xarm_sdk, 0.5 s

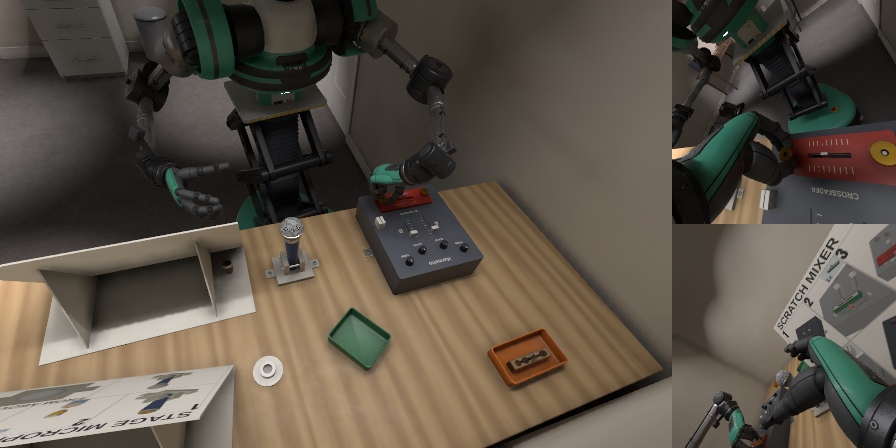R 393 -299 213, 45 88 16, 89 -46 0, 96, tips 15 -12 123, 21 106 124, 4 106 125, -13 107 122, -28 104 102. L 493 87 101, 1 -1 -100, 96 30 0, 17, tips 16 -30 124, 24 -61 126, 6 -64 125, -10 -43 56, -22 -41 51. Base. Camera 978 -385 744, -54 37 -76, 48 87 8
right.set_servo_cartesian([392.8, -298.8, 212.8, 1.7, -80.7, -119.1])
right.set_gripper_position(850)
right.move_thumb(14.9, -12.0, 123.1)
right.move_index(21.1, 105.6, 124.2)
right.move_middle(3.9, 106.3, 125.3)
right.move_ring(-12.6, 106.7, 121.6)
right.move_little(-28.1, 104.4, 102.2)
left.set_servo_cartesian([492.7, 87.0, 101.4, 179.9, 0.8, 107.2])
left.set_gripper_position(151)
left.move_thumb(16.0, -30.4, 123.8)
left.move_index(24.2, -60.8, 125.5)
left.move_middle(5.7, -63.9, 125.5)
left.move_ring(-10.1, -42.7, 55.9)
left.move_little(-21.7, -41.4, 51.1)
base.move(0.0, 0.0, 0.0)

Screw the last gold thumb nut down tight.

right.set_servo_cartesian([393.1, -299.0, 212.6, 1.7, -80.7, -119.0])
left.set_servo_cartesian([493.7, 85.5, 101.8, 179.9, 0.7, 113.2])
left.set_gripper_position(262)
left.move_thumb(16.0, -22.9, 124.0)
left.move_index(23.4, -69.6, 125.4)
left.move_middle(5.7, -70.2, 125.2)
left.move_ring(-10.0, -41.1, 58.5)
left.move_little(-21.0, -40.6, 51.8)
base.move(-0.1, -0.1, 0.0)
